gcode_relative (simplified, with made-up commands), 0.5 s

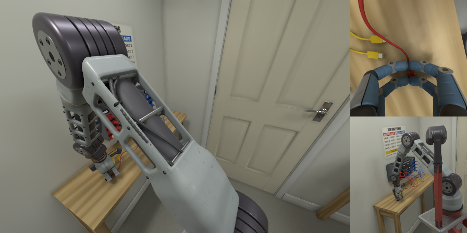R 793 119 831, 11 -13 -99, -99 -7 -10, 0, tips 18 -8 131, 18 7 131, -18 7 131, -18 -7 131. Base. Camera 277 132 1414, 65 -56 -51, -65 -76 0

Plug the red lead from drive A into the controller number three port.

G91 G1 X-2.4 Y-0.5 Z-1.4 A0.6 B1.3 C0.5 S0.0
M100 (thumb) 0.0 0.9 -1.6
M100 (index) 0.0 -2.3 -2.5
M100 (middle) 0.0 -2.6 -1.5
M100 (ring) 0.0 2.9 -2.3
